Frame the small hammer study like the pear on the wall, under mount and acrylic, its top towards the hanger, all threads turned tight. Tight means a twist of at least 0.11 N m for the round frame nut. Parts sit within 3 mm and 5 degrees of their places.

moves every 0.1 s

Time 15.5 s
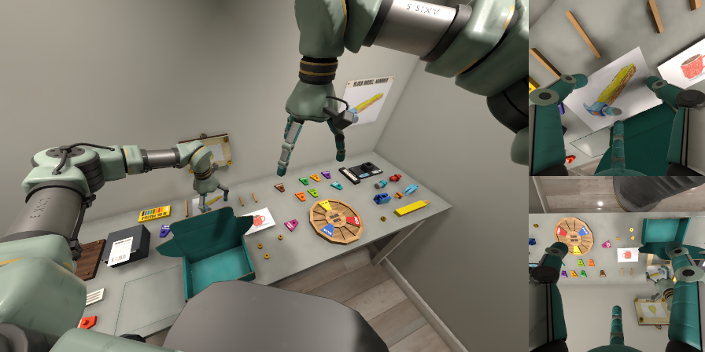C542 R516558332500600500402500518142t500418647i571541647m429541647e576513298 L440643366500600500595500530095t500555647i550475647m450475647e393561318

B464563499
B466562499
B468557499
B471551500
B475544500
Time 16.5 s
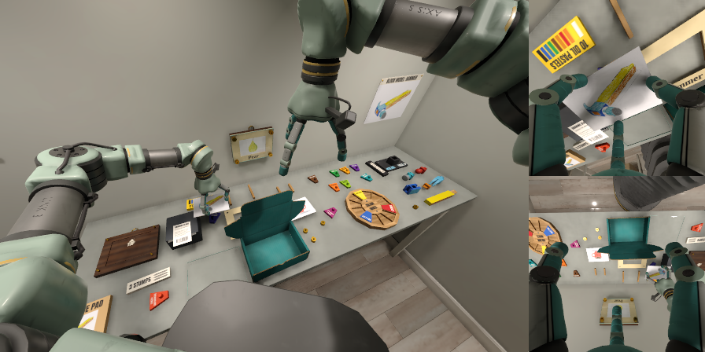C542 R523557332500600500402500518142t500418647i571541647m429541647e585513298 L447643365500600500595500530095t500555647i550475647m450475647e401560318

hold
hold
hold
hold
L498499498
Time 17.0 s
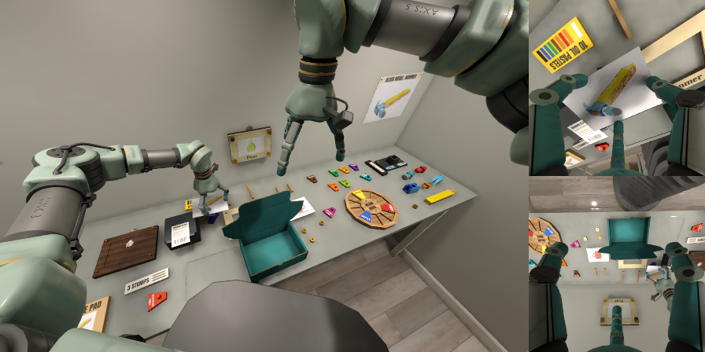C543 R523554333500600500402500518142t500418647i571541647m429541647e583509298 L447639367500600500596500529095t500555647i550475647m450475647e400557319

hold
hold
hold
hold
hold
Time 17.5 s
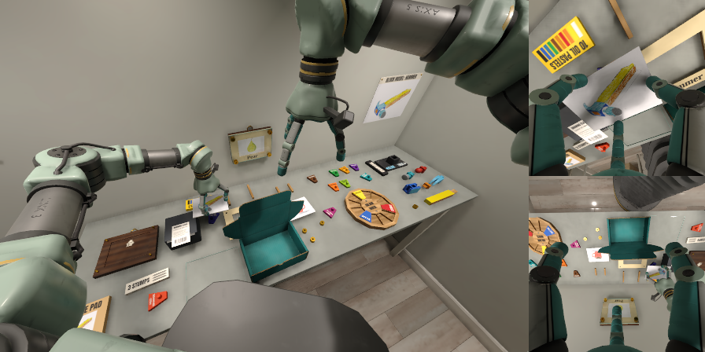C543 R523554333500600500402500519142t500418647i571541647m429541647e583509298 L447639367500600500596500529095t500555647i550475647m450475647e400557319

hold
L495498496
L489498493
L479498489
L471498484
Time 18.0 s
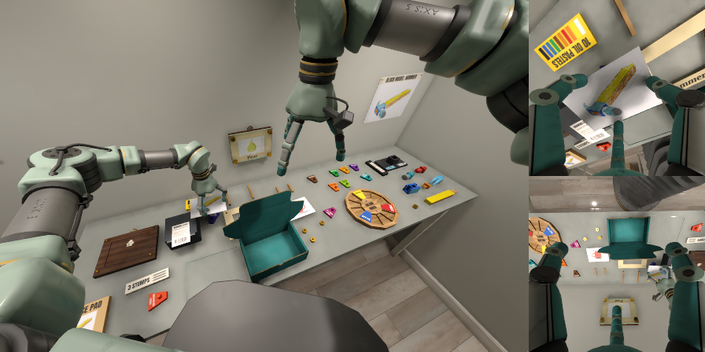C543 R523554333500600500402500518142t500418647i571541647m429541647e583509298 L445639366500600500596500529095t500555647i550475647m450475647e398557318

L460498479500499500500
R501499498 L452498476
L445498473
L441498471500499500500
L439498469
